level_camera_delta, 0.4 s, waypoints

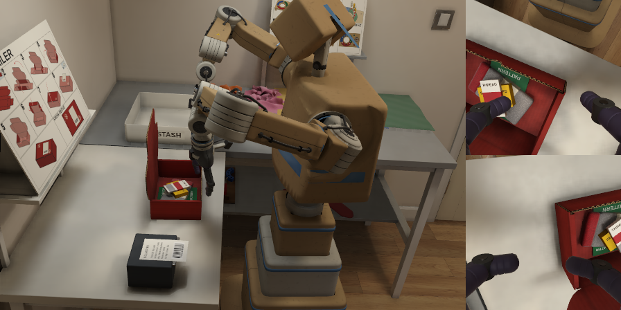R -84 755 1350, -11 97 -20, -15 -21 -97, 42, tips 0 -31 131, 0 28 131. L -47 747 1087, 1 97 24, 43 21 -88, 70, tips 0 46 146, 0 -40 143. Base. Camera 1680, 3 52 86, 100 -6 0

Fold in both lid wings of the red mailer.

R498490490478523482505t500498500i500503499 L482494455523483496472t500486486i500518488 B500500500
